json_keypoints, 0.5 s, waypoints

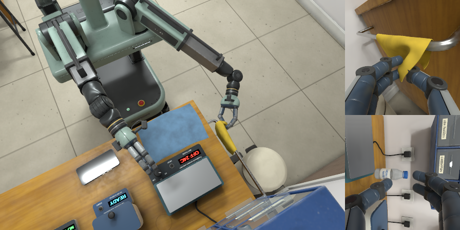R 769 -87 978, 96 21 -21, 20 5 98, 32, tips 0 -25 145, 12 24 146, -12 24 146. L 695 319 655, 74 -64 -21, -67 -68 -31, 0, tips 0 4 147, 12 -7 148, -12 -5 147. Camera 921 -82 1720, -34 17 -92, 47 88 -1
{"right": {"points": [654.6, -111.6, 1002.2, 764.1, -87.8, 952.1, 774.6, -85.4, 1002.9], "thumb": [0.0, -25.0, 145.3], "index": [11.5, 24.0, 146.5], "middle": [-11.5, 24.0, 146.5]}, "left": {"points": [606.5, 395.6, 680.5, 688.8, 312.4, 651.9, 702.1, 325.9, 658.1], "thumb": [0.0, 4.3, 146.7], "index": [11.5, -7.5, 147.9], "middle": [-11.5, -5.4, 147.2]}}

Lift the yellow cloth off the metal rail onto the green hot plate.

{"right": {"points": [645.8, -99.4, 989.4, 751.8, -58.5, 942.9, 765.4, -71.7, 991.9], "thumb": [0.0, -25.3, 145.3], "index": [11.5, 24.5, 146.9], "middle": [-11.5, 24.5, 146.9]}, "left": {"points": [616.3, 408.0, 768.7, 702.5, 333.4, 729.9, 713.1, 340.2, 745.6], "thumb": [0.0, -10.3, 139.0], "index": [11.5, 4.1, 143.3], "middle": [-11.5, 4.4, 142.8]}}
